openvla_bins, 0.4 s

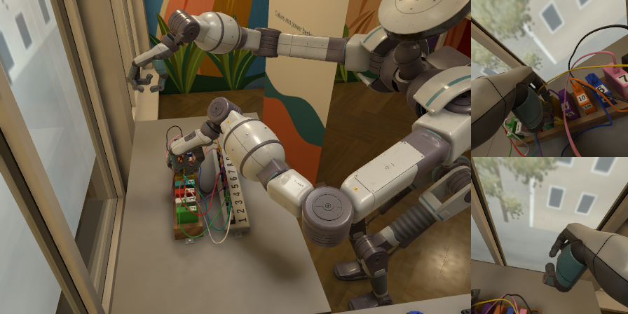R -301 -220 1228, -7 96 28, -100 -6 -3, 7, tips 24 39 133, 26 78 135, 9 54 93. L -170 55 1193, -10 86 50, 95 -6 29, 0, tips 23 -47 133, 28 -66 136, 9 -56 78. Base. Camera 880, 0 -79 -61

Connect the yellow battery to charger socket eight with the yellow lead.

128 128 128 128 128 128 14 128 128 128 128 128 128 128 128 128 128 131 131 128 128 128 0 128 128 128 128 128 128 128 128 128 128 128 128
